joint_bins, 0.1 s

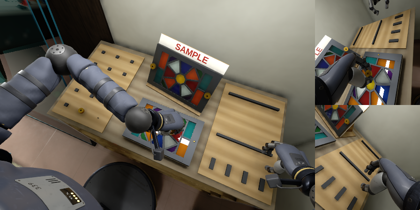R joints 25 76 -18 97 85 -63 -12, 521 -452 112, 0 0 -100, 93 37 0, 36, tips 15 21 124, 24 73 126, 6 72 125, -10 40 66, -21 39 60. L joints 84 8 -94 107 49 -72 70, 440 -131 84, -1 0 -100, -81 59 1, 16, tips 14 -30 124, 23 -59 125, 7 -62 125, -10 -43 56, -22 -42 51. Torso joints 672. Base. Camera 270 -194 708, 34 25 -91, 54 -84 -3

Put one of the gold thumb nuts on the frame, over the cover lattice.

128 128 128 128 128 128 128 94 128 128 128 128 128 128 128 128 128 128 128 128 128 128 128 126 112 129 109 125 119 140 2 128 128 128 128 128 128 128 128 128 128 128 128 128 128 128 129 128 128 128
